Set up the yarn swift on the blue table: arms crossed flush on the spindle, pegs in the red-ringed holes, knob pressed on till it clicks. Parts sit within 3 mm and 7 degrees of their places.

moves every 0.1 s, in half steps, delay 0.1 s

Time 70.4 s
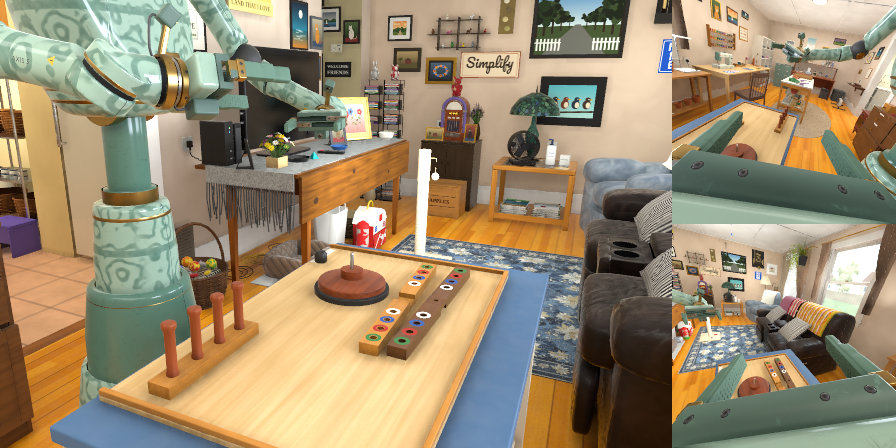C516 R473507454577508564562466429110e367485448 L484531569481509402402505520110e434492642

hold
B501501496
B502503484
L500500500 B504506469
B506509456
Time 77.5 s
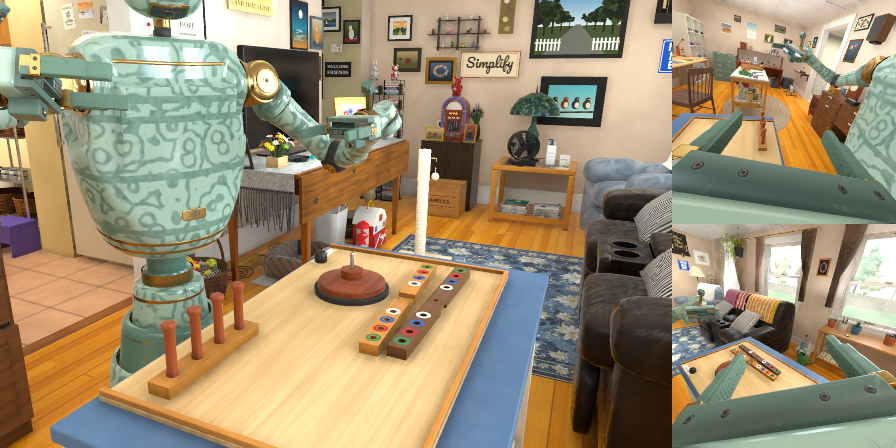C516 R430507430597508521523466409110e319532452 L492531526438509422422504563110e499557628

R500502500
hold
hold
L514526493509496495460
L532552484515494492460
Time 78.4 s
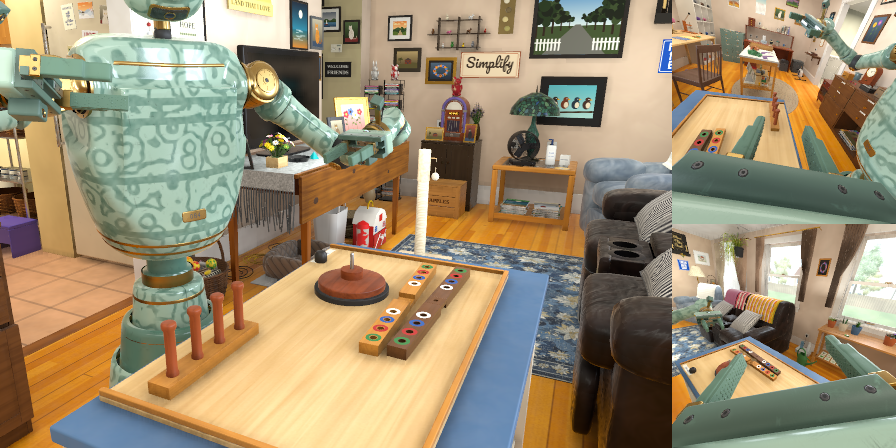C516 R430507430597508521523466409110e319532451 L501546521444526422419502559052e503554627

L564592472533488482500
L563592474533488482500e523496460
L561590473530488483500
L561590473530488483500
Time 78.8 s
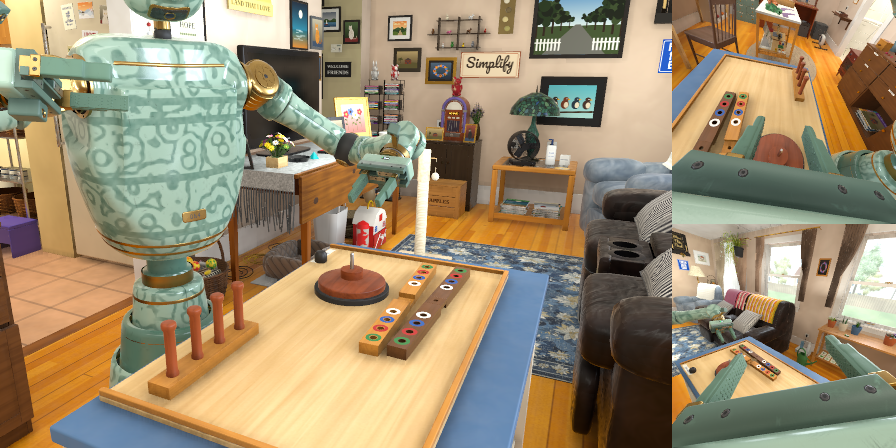C516 R430508430597508521523466409110e319532451 L515566516455550426415499552052e509551620

L562588476530488483500
L562588476530488483500
L557582478527488484500
L550572479525490485500
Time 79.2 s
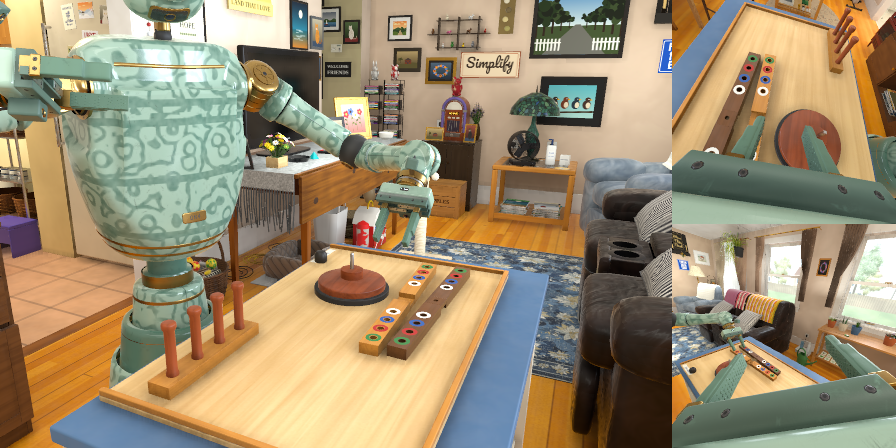C516 R430507430597508521523466409110e319532451 L529586510467570437410498544052e512551608

L538554485519492487500
L527536490513494491500
L513520495
hold
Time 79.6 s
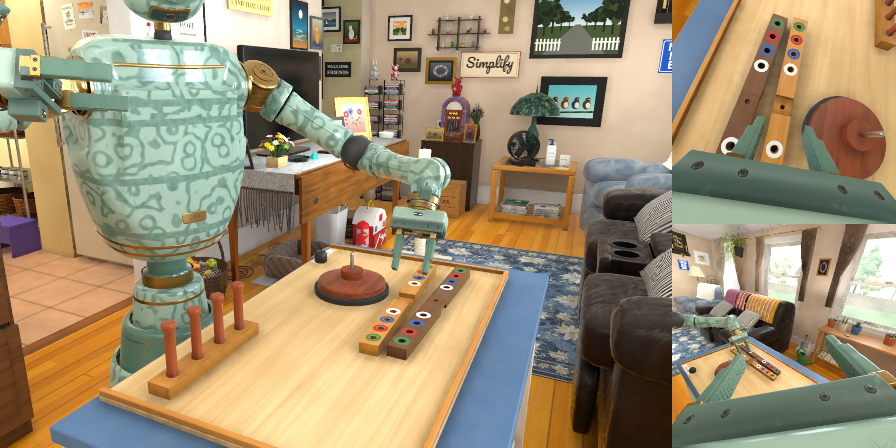C516 R430507430597508521523466409110e319532451 L537599507477581446408500539052e513550598

hold
hold
hold
L495516491
L492532483502502501500
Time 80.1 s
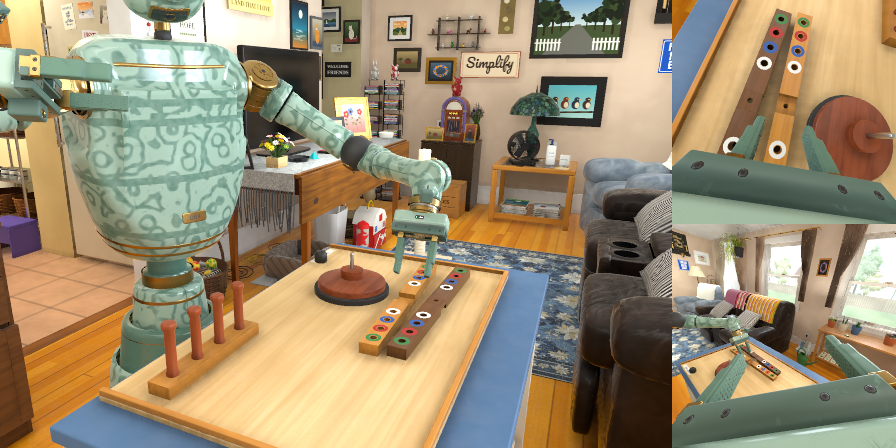C516 R430507430597508521523466409110e319532451 L538600506478582447408500539052e513550597

L493536486
L495534491
L497532496
L498526499
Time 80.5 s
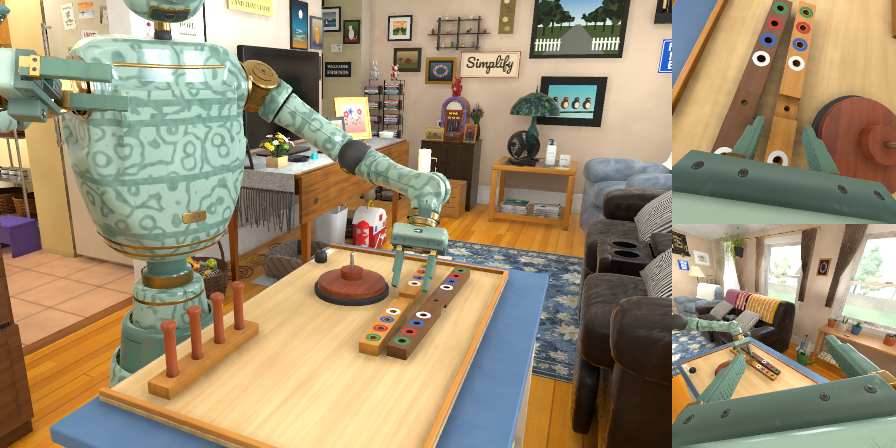C516 R430508429597508521523467409110e319532451 L537607503477582448408500540052e512552593

L497514501
L500504500
hold
hold
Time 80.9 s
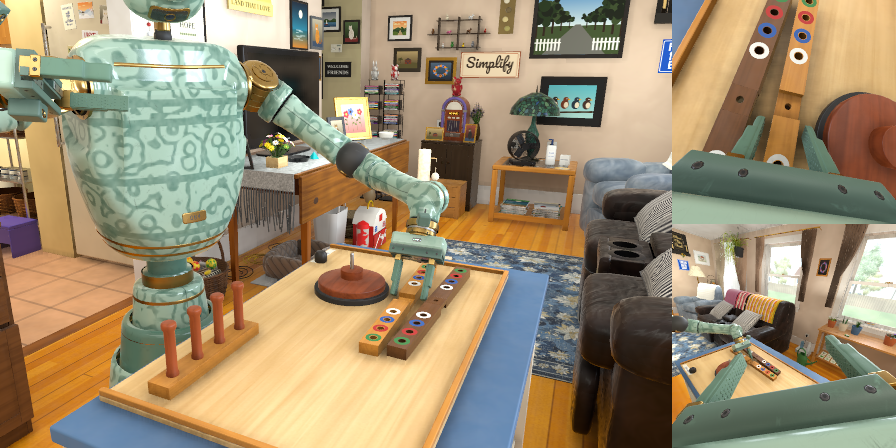C516 R430507430597508521523466409110e319532451 L537611503477582448408500540052e511554592

L499500502500500500460
L499500502500500500460
L497500501500500500462
hold
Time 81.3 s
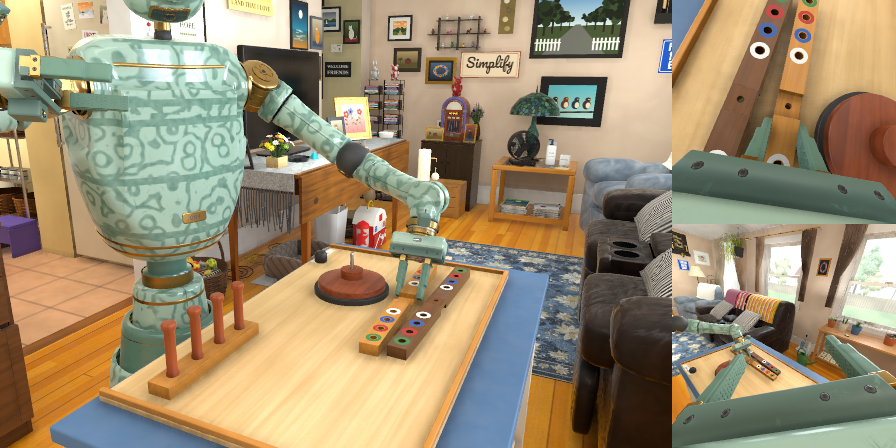C516 R430507430597508521523466409110e319532451 L537611503477582448408500540033e511554592

hold
L500498500
L499494502
L493474506
L486450511e505494527
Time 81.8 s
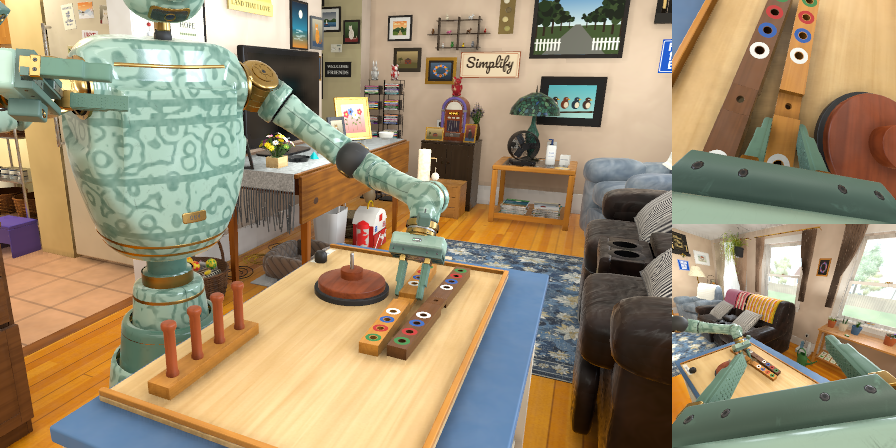C516 R430508430597508521523467409110e319532451 L536611503477582448408500540033e511554592

L471430520497502501500
L456422532
L439428545
L430438551499504502500
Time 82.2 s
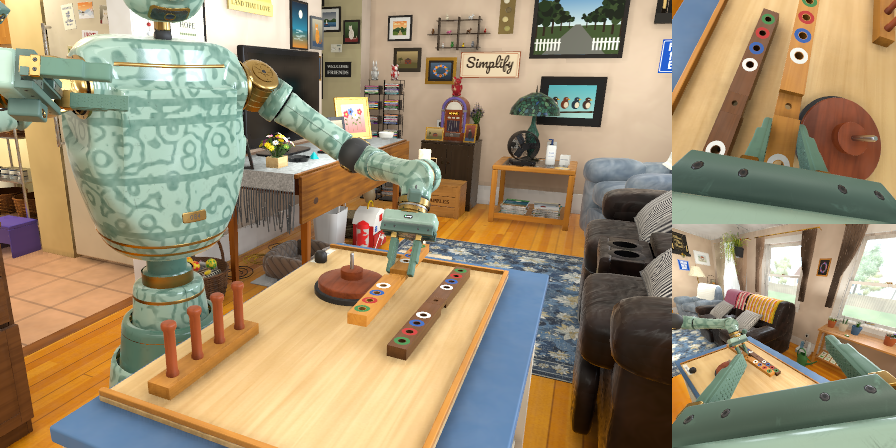C516 R430508430597508521523466409110e319532451 L531597508477582447408500540033e512551602

L427452552
L431464549499504502500
L447484537
L465500523
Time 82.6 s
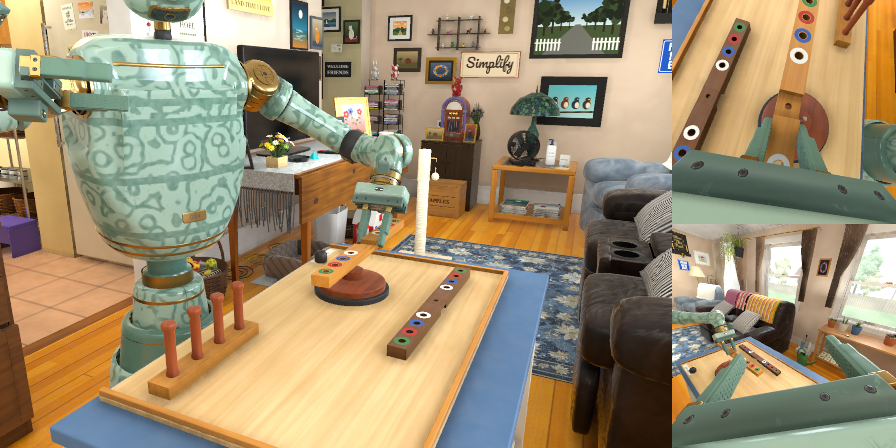C516 R430508430597508521523466409110e319532451 L515586519477582447409501542033e512547617

L484504510502502501500
hold
L500498500
L497498501497500501500
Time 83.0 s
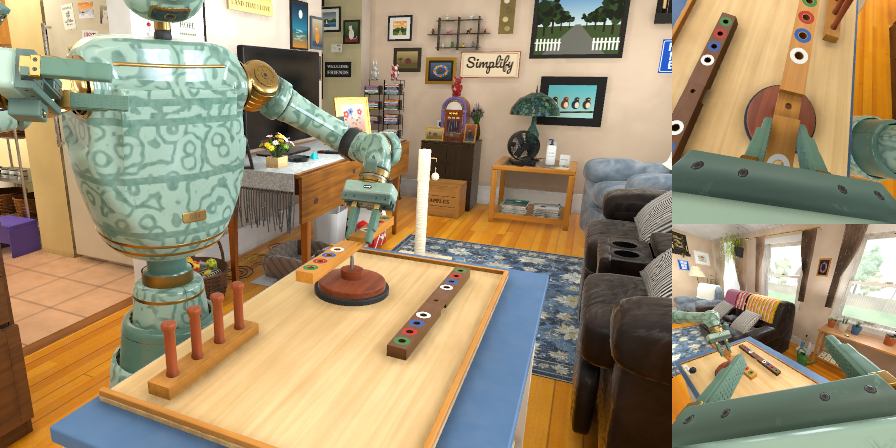C516 R430507430597508521523466409110e319532451 L511587522475582449410500543033e511547620

hold
hold
L502504501
L501512503500500500500
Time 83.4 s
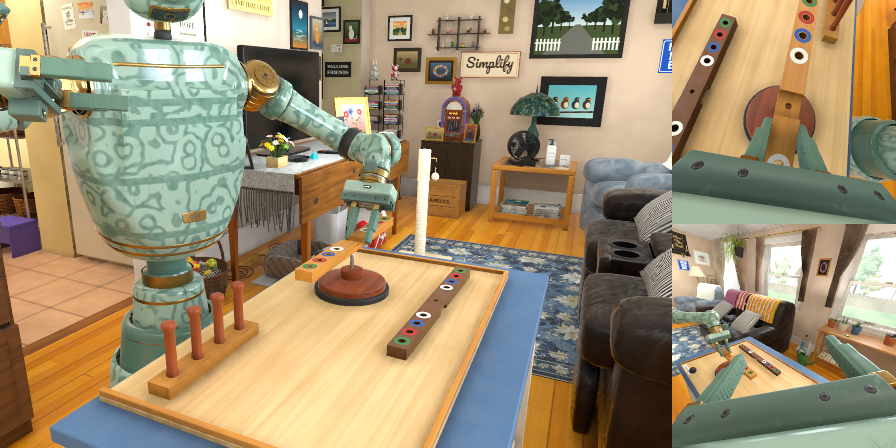C516 R430507430597508521523466409110e319532451 L511587522475582448410500543033e511547621

L501514503
L499512502
L499514502
L499514502
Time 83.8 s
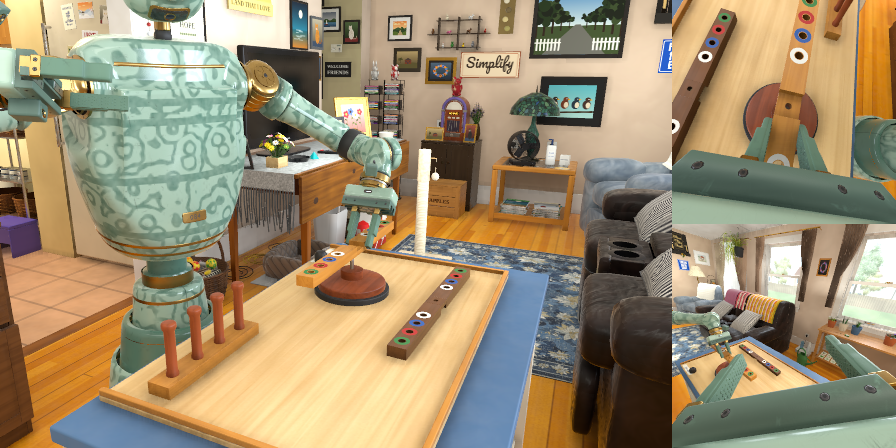C516 R430507430597508521523466409110e319532451 L511590522475582448410500543033e510548621

L500508500
hold
hold
hold
hold
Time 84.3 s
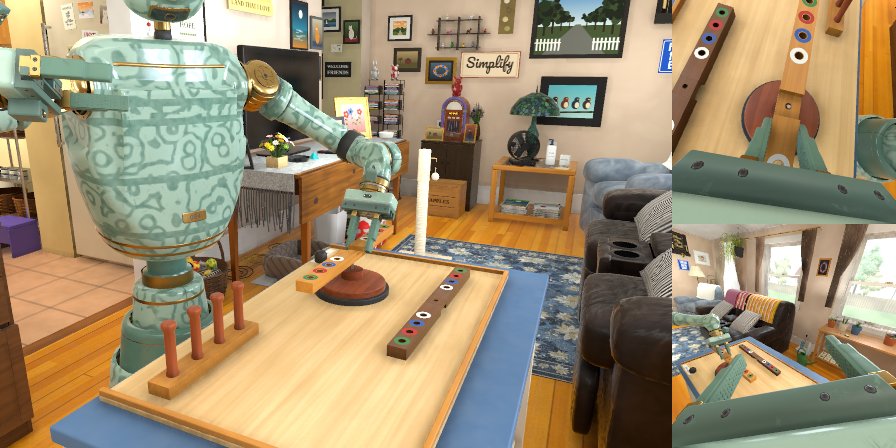C516 R430507430597508521523466409110e319532451 L511592522475582448410500543033e510549621

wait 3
L502506501
L502516501
L504522502
L504520502
L504516502
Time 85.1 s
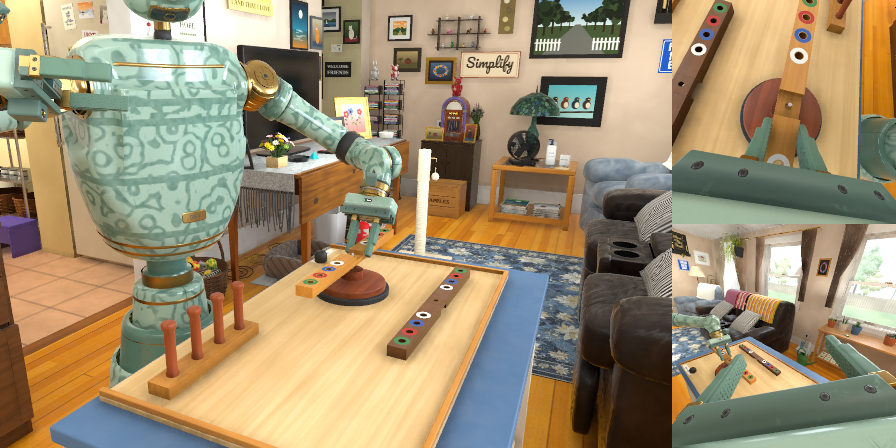C516 R430507430597508521523466409110e319532451 L511595522475582448410499543033e509550621

L502514501
L502508501
L503502499501500498519
L503500499
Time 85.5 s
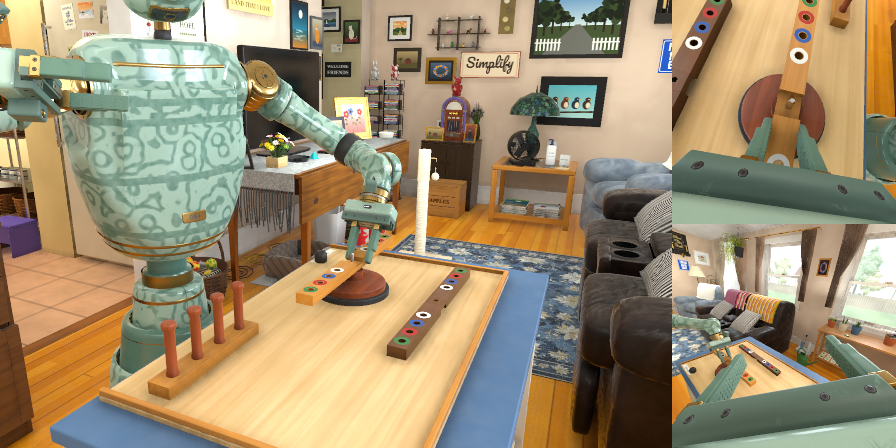C516 R430508430597508521523466409110e319532451 L511598522475582448410500543033e508551621

L503500499500498500500
hold
L502498501
hold
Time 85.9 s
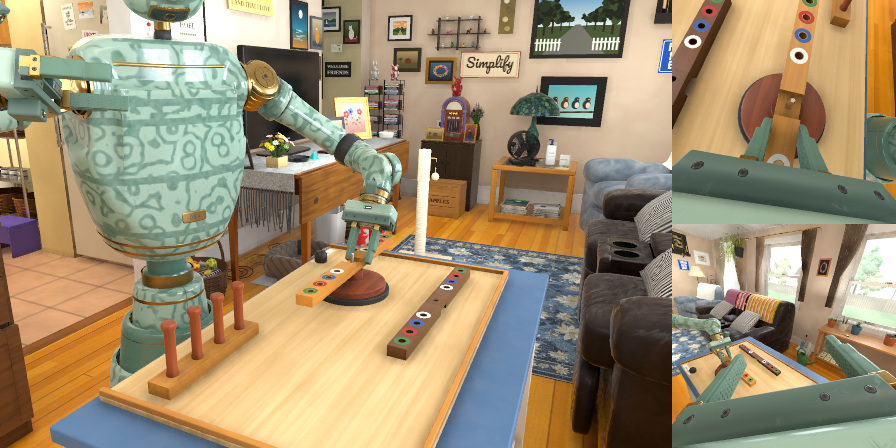C516 R430507430597508521523466409110e319532451 L511598522475582449410499543048e509551620

L500496500
L508478497501500498500
L518458491
L532448484505502498500
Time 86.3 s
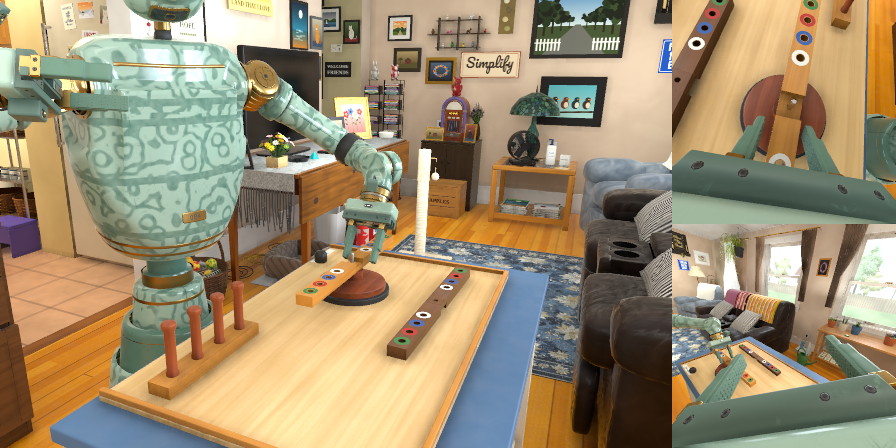C516 R430507430597508521523466409110e319532451 L512596522476582448410500543052e509550620

L551448475509502495500
L566464467511502494500
L576482460511502494500e522482424
L583494459512502493500e519482416
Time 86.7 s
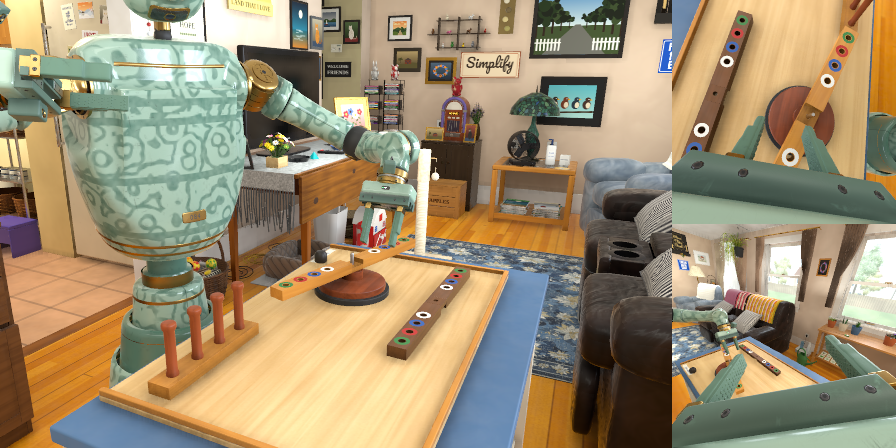C516 R430507430597508521523466409110e319532451 L523587516477586454410500544052e515545611

L583504459514502493500
L580520462514502493500
L574534464511502492500
L560544471508502493500
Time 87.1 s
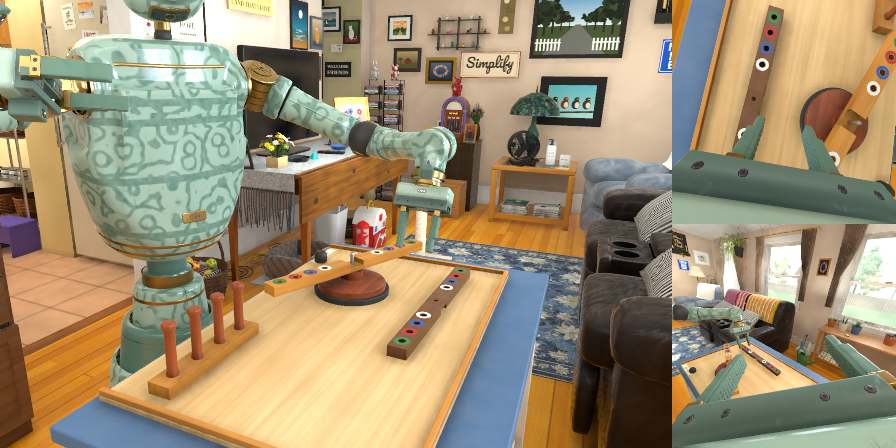C516 R430508430597508521523467409110e319532451 L541588507480591463411499546052e518540591

L546548477507500494500
L531542486506500496500
L522534490504500495500
L513518495
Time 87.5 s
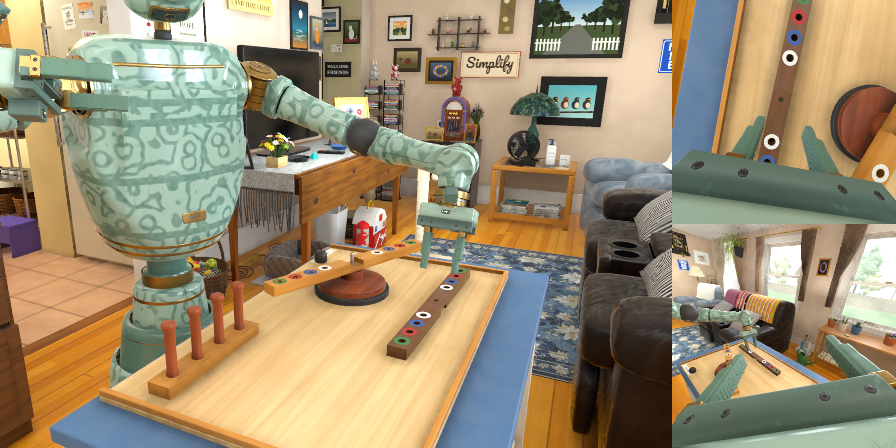C516 R430508430597508521523466409110e319532451 L552597502482593469412499547052e516537575

hold
L499502502
hold
L500502500
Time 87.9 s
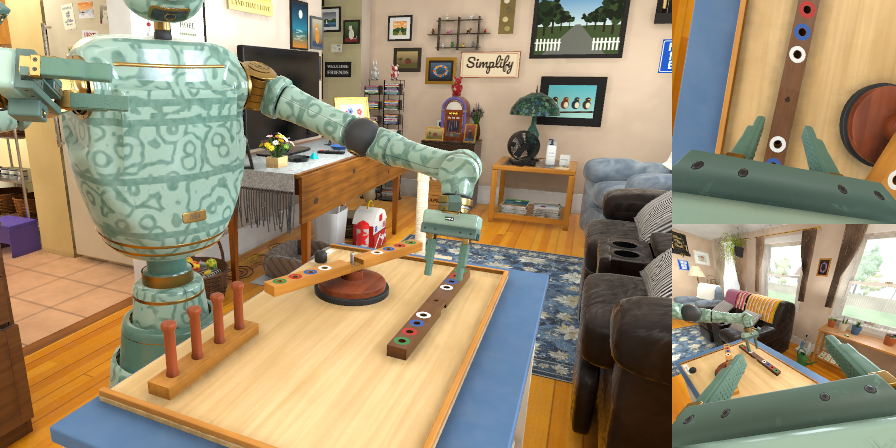C516 R430507430597508521523466409110e319532451 L553600501484594469412500547052e515537572

L498516495
L495532491
L493540492
L496538494
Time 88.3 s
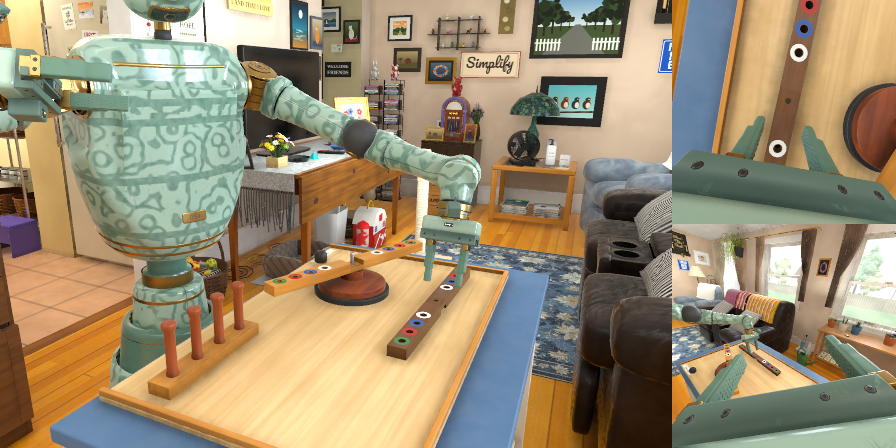C516 R430507430597508521523466409110e319532451 L553604500484594469412500547052e514538569

L497532496
L499526497
L500516500
hold
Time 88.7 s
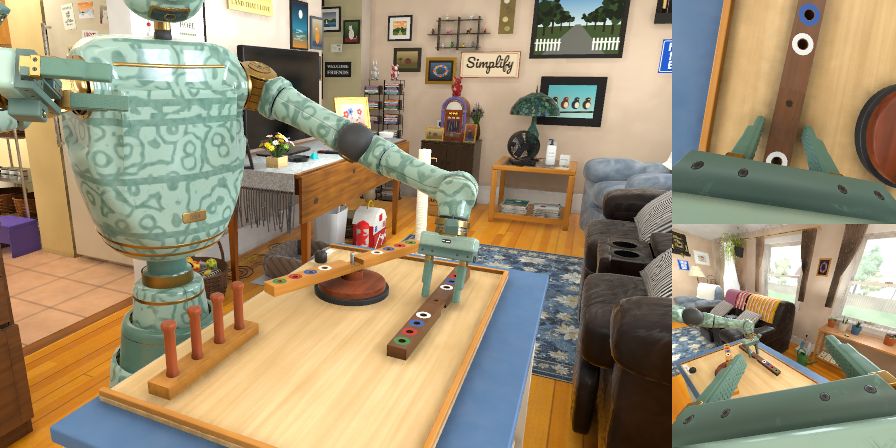C516 R430507430597508521523466409110e319532451 L552612499484594469412500547052e510539563

hold
hold
L499500502500500500460
L499500502500500500460
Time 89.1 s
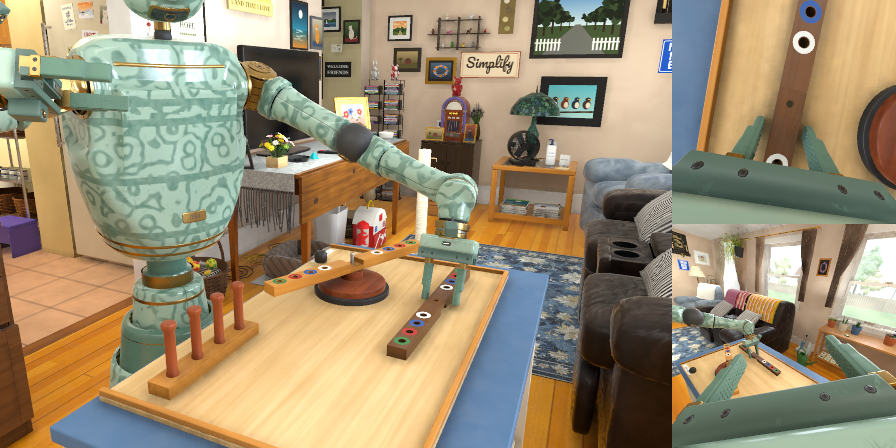C516 R430508430597508521523466409110e319532451 L552612499484594469412500547050e510539563

L499500502500500500465
hold
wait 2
L497488501500496500500
L492468503500492500500
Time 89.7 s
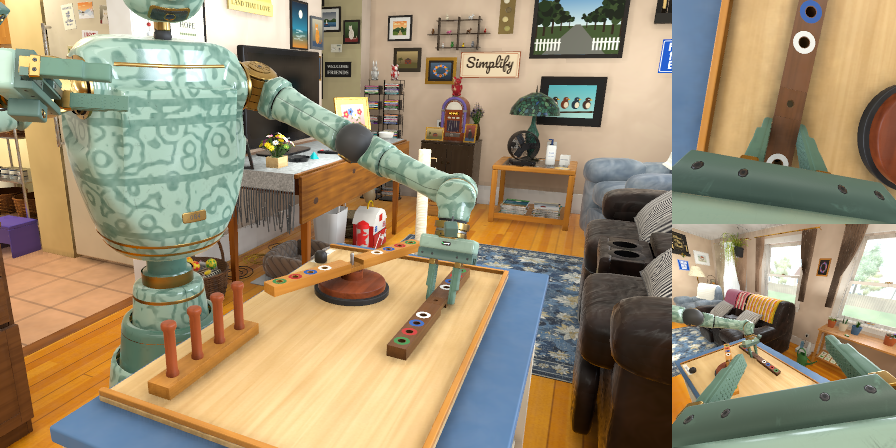C516 R430508430597508521523467409110e319532451 L552612499484594469412500547033e510539563

L482452505500484500500
L469448510499474502500
L461450513497468501500e513520577
L458452514497466501500
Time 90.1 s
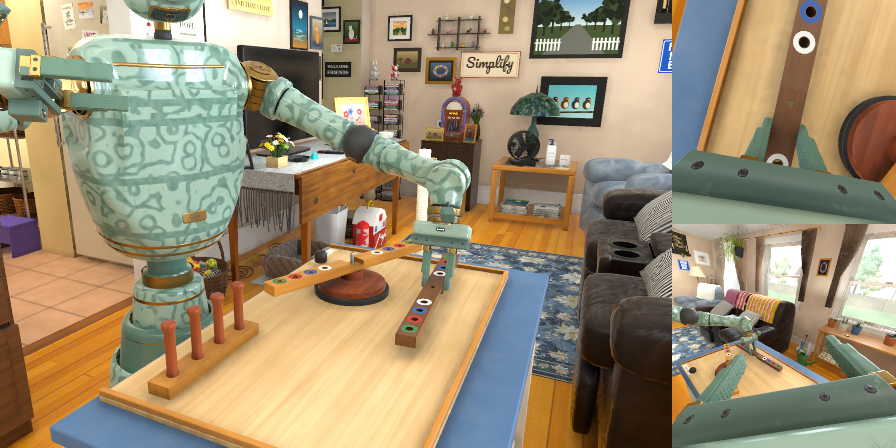C516 R430507430597508521523466409110e319532451 L548604501489594468406500534033e515542578

L458454514499464502500
L456454513499464502500
L456454513499464502500
L458456514499464502500
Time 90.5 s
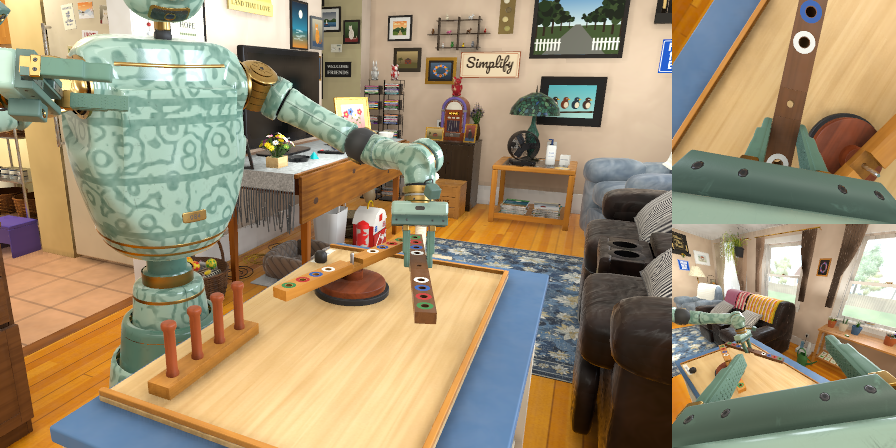C516 R430508430597508521523467409110e319532451 L539593504498594465400501507033e516544591

L460454514499464502500
L458454514499464502500e510482520
L458456514500466500500e515474516
L457454515500464500500e515466509
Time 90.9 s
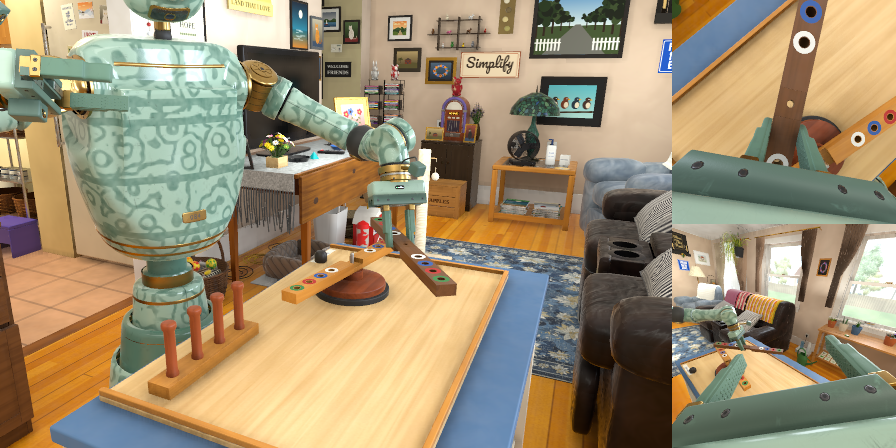C516 R430508430597508521523467409110e319532451 L530584507507594466402500479033e518542596

L459454516499464502500e515460505
L459454516499464502500e518454500
L459460516500464500500e516456494
L460468514500464500500e514458489
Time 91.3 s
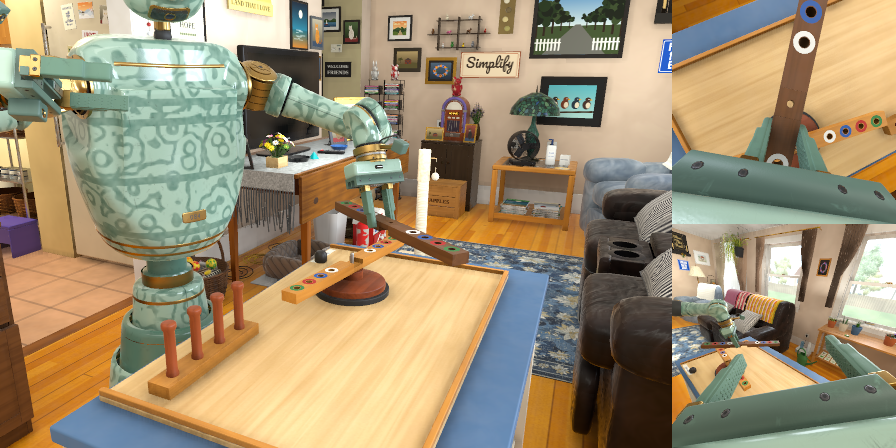C516 R430508430597508521523466409110e319532451 L521574510517594469412500452033e521534598

L458484514499464502500e509464485
L457502515499464502500e506472483
L459522516500464500500e503482479
L458542518500464500500e500494476
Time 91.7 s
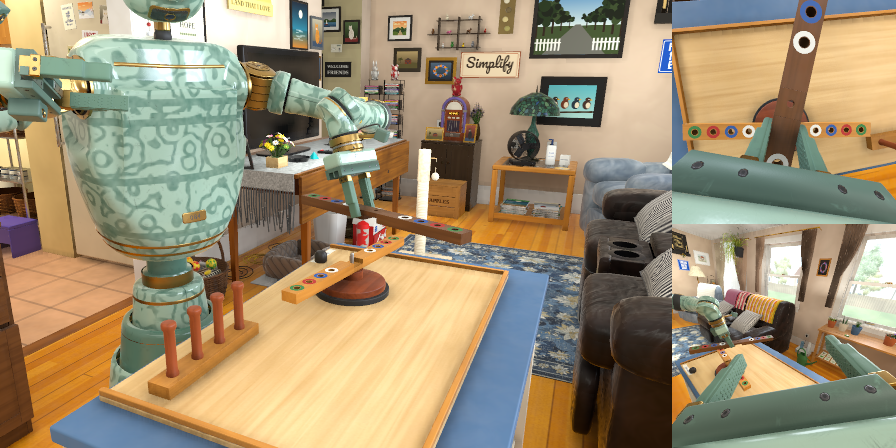C516 R430507430597508521523466409110e319532451 L512571514524594475429499429033e523526595

L459552516500466500500e498498475
L463552513500470500500e497500472
L470548512500476500500e498500477
L481542509500484500500e499502484
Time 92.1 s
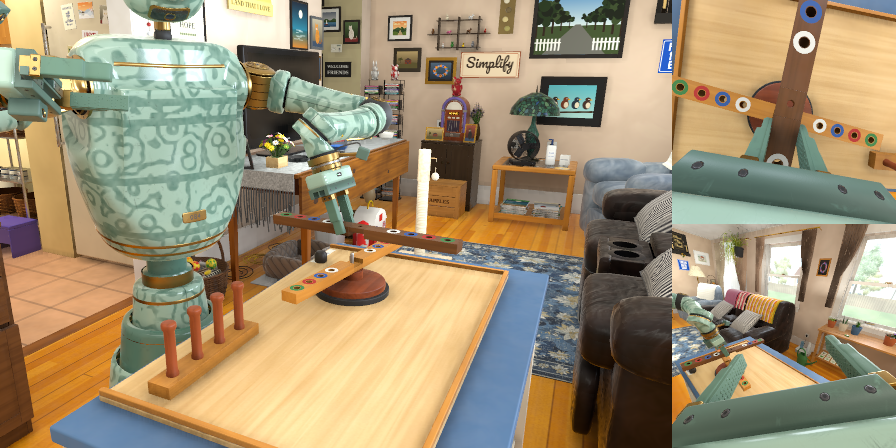C516 R430507430597508521523466409110e319532451 L503582517530594483451500413033e523526589

L491528505500492500500e500500491
Le500498496
L499500502
hold
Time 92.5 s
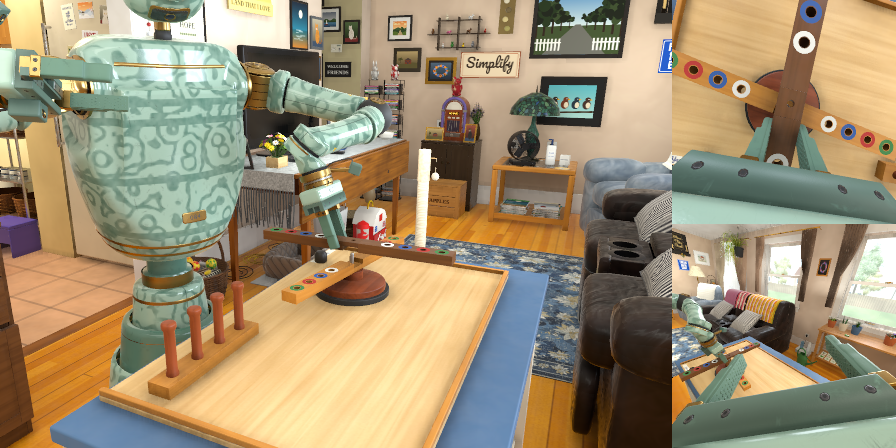C516 R430508430597508521523467409110e319532451 L501588519531594485457500410033e523526587

hold
hold
L499498502500506500500
L500498504500512500500e504488511
L499498506499516502500
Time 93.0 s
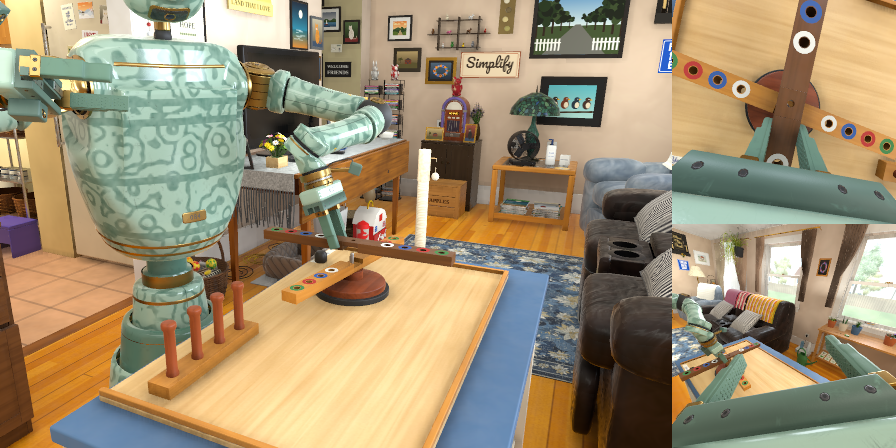C516 R430508430597508521523467409110e319532451 L501588519531594485456500410033e523526587

L499498506499516502500e505486513
L500498504500512500500
L499498502500510500500
L499498502
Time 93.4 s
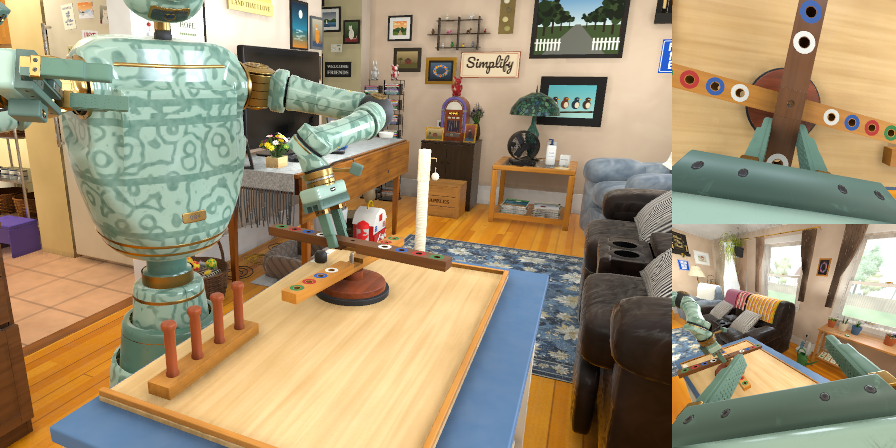C516 R430508430597508521523467409110e319533451 L501589520528594481446499416033e524523590

hold
hold
hold
L500510500
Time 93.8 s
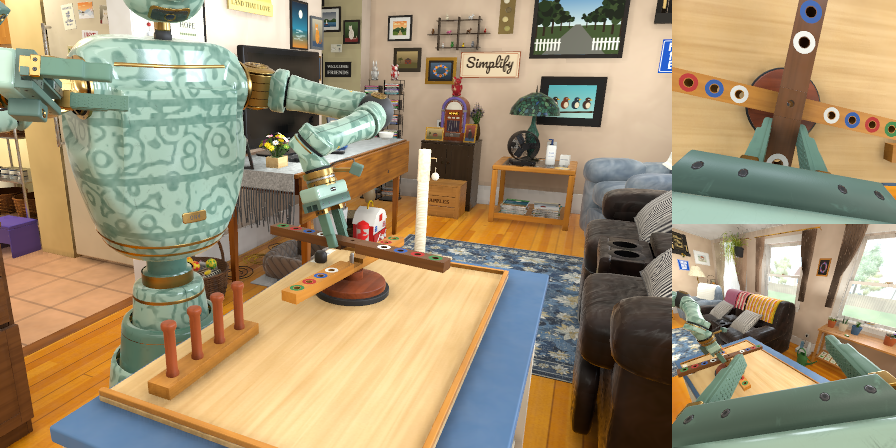C516 R430507430597508521523466409110e319532451 L501589520527594481444499417033e524523591

L498520499
L498520499
L499514502
L499512502
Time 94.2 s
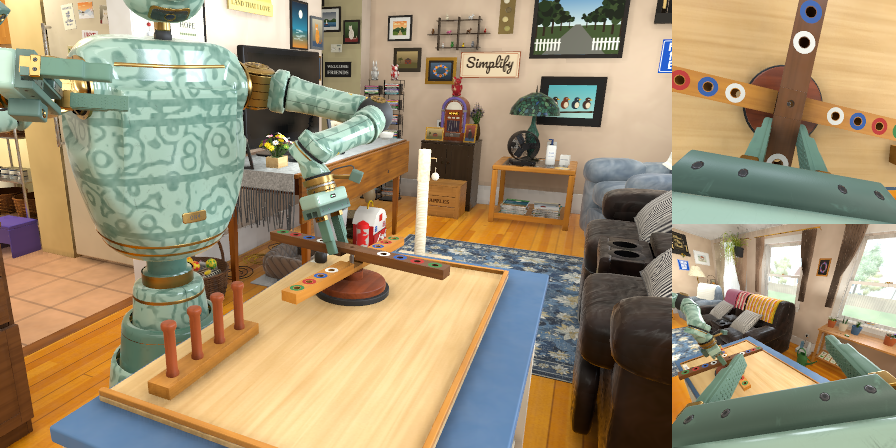C516 R430508430597508521523467409110e319532451 L501593520527594481444499417033e523525590

L501510503
L502510501
L502510501
L502510501
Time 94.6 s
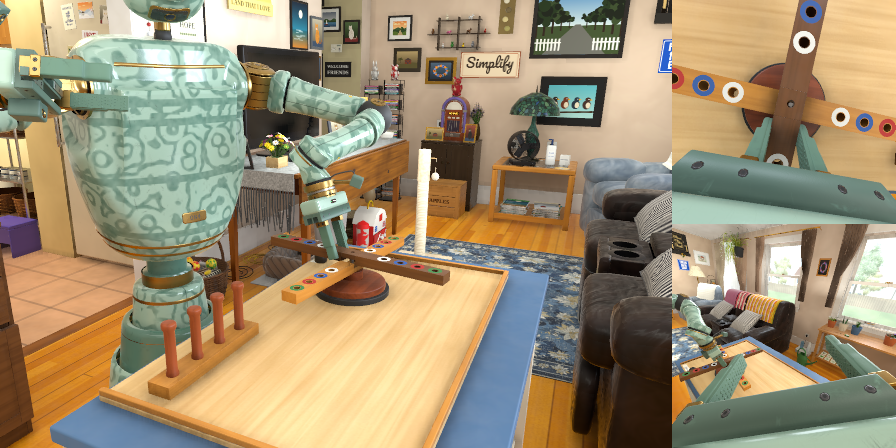C516 R430508430597508521523466409110e319532451 L501595520527594481444499417033e523527591

L502510501
L500510500
L500510500
R500500500 L500514500500502500500
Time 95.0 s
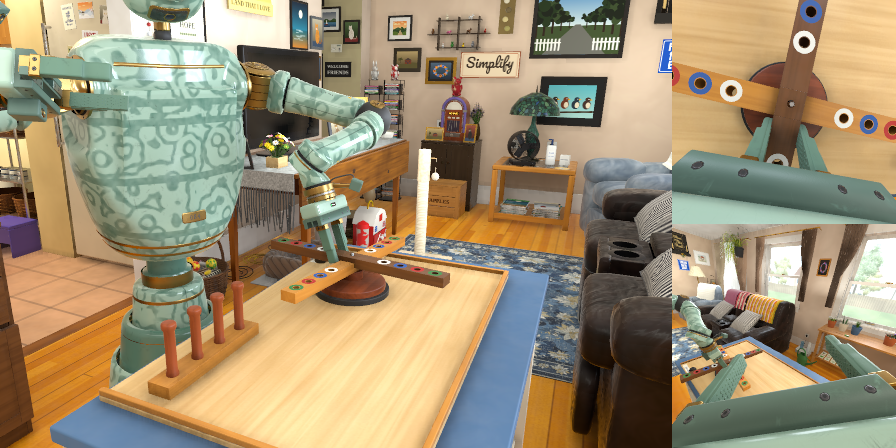C516 R430507430597508521523466409110e319532451 L501597520528594481444499417033e523528590

L500518500
L498518499501496503500e499502493
L496516498503492504500e500498487
L497516496503486504500e499494479
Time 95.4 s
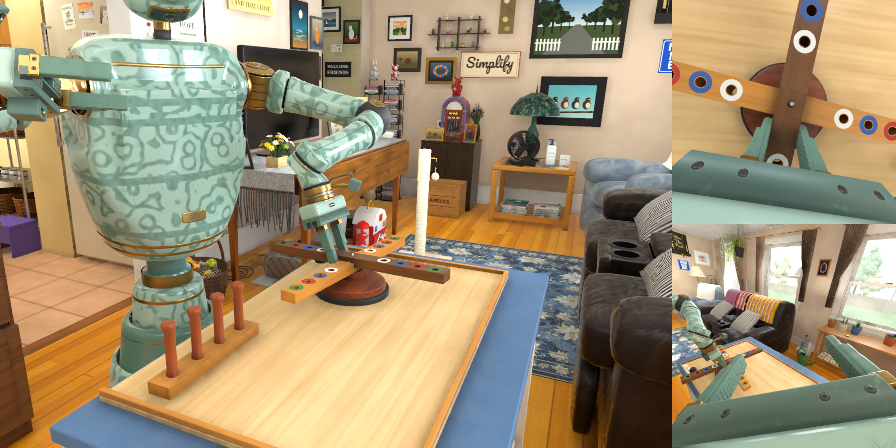C516 R430507430597508521523466409110e319532451 L501597520530593480446499416033e523527590

L495516496503484504500e497492472
L497516496503486504500e499492478
L497516496503490504500e499496484
L499514497e498502490
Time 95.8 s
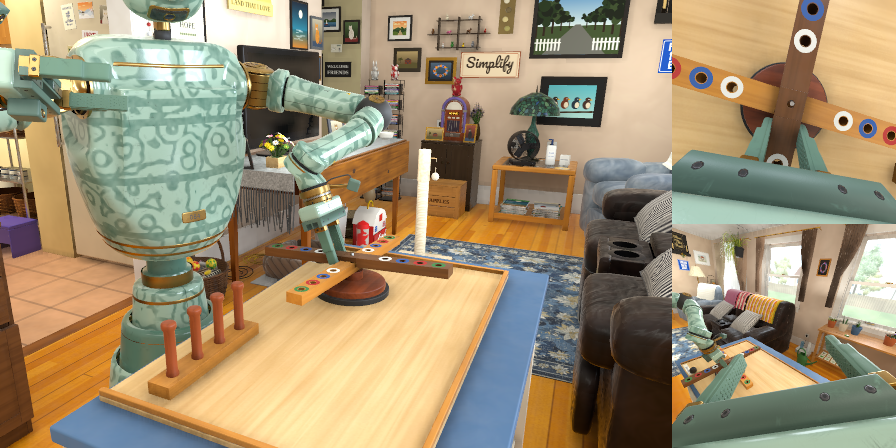C516 R430507430597508521523466409110e319533451 L500597519531594484455499411033e523525585

Le499506497
L500514500503500504500
hold
hold
L500510500
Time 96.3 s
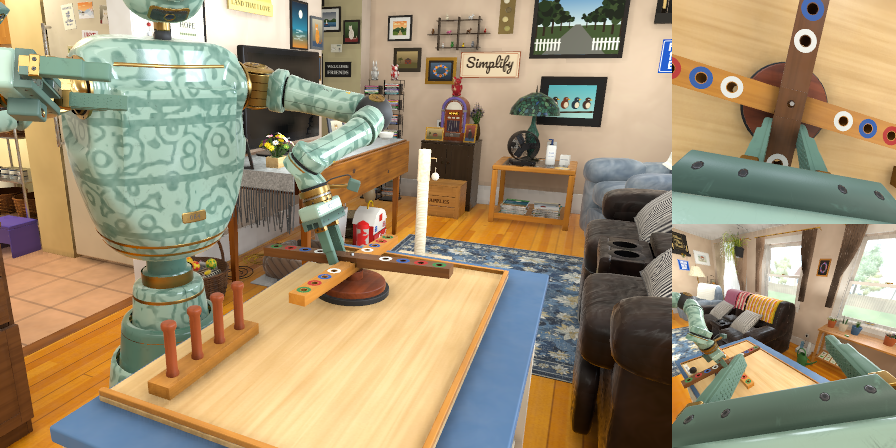C516 R430507430597508521523466409110e319532451 L500597519531594484457499410033e523524584

L503504499
L503500499
L502498501
L499498502
